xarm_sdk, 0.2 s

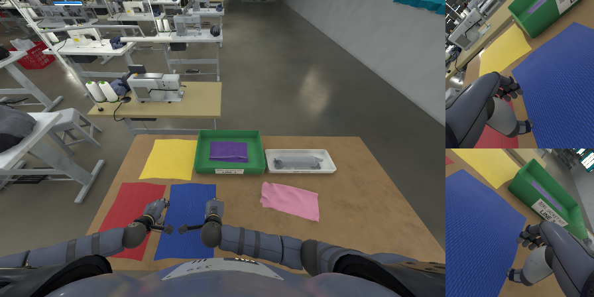R 312 50 53, 4 0 -100, 100 0 4, 51, tips 15 14 124, 21 80 125, 4 80 125, -12 81 122, -27 83 110. L 310 267 52, 3 0 -100, -100 0 -3, 52, tips 15 -13 124, 21 -80 125, 4 -80 125, -12 -81 121, -27 -83 110. Base. Head 0 52. Camera 125 0 784, 61 0 -79, 0 -100 0
right.set_servo_cartesian([312.1, 50.0, 53.0, 177.9, 0.0, 90.2])
right.set_gripper_position(456)
right.move_thumb(15.0, 13.7, 124.4)
right.move_index(21.2, 80.1, 125.3)
right.move_middle(3.9, 80.4, 125.3)
right.move_ring(-12.5, 80.8, 121.6)
right.move_little(-27.3, 82.8, 109.5)
left.set_servo_cartesian([310.4, 267.1, 51.8, -178.2, -0.2, -89.8])
left.set_gripper_position(459)
left.move_thumb(15.3, -13.4, 124.3)
left.move_index(20.9, -80.1, 125.4)
left.move_middle(3.7, -80.5, 125.5)
left.move_ring(-12.4, -80.7, 121.3)
left.move_little(-27.3, -82.7, 109.5)
base.move(0.0, 0.0, 0.0)
head.move(-0.1, 52.1)

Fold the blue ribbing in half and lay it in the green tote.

right.set_servo_cartesian([312.2, 50.1, 44.9, 177.9, 0.0, 90.2])
right.set_gripper_position(457)
right.move_thumb(15.0, 13.5, 124.4)
right.move_index(21.1, 80.2, 125.3)
right.move_middle(4.0, 79.6, 125.3)
right.move_ring(-12.4, 80.1, 121.7)
right.move_little(-27.4, 82.0, 109.5)
left.set_servo_cartesian([310.4, 267.2, 43.7, -178.1, -0.2, -89.8])
left.set_gripper_position(463)
left.move_thumb(15.5, -13.2, 124.3)
left.move_index(20.9, -79.5, 125.4)
left.move_middle(3.8, -80.6, 125.5)
left.move_ring(-12.4, -80.0, 121.3)
left.move_little(-27.3, -81.9, 109.5)
